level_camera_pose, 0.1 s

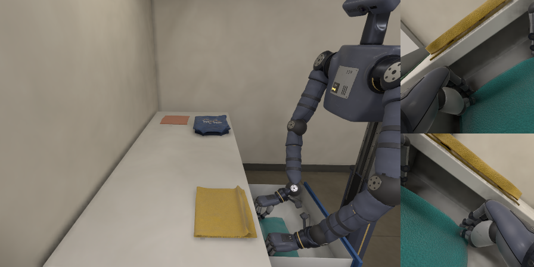R 282 789 849, -36 93 -11, -93 -37 -6, 0, tips 16 39 124, 23 54 127, 3 52 125, -13 50 122, -28 51 110. L 276 790 667, -36 92 13, 92 37 -8, 2, tips 16 -36 124, 22 -54 127, 4 -53 126, -13 -50 122, -28 -51 109. Base. Camera 1487, 0 38 93, 100 0 0
R571697462464593489407463494000t500500500i500500500m500500500r500500500l500500500 L569697417464592513592537492002t500500500i500500500m500500500r500500500l500500500 B500500500

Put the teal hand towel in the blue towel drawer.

R570697462464593489407463494020t498488500i498513499m501515500r500515500l499518500 L569697417464592513592538492019t499509500i499489499m500486499r500485500l500481501
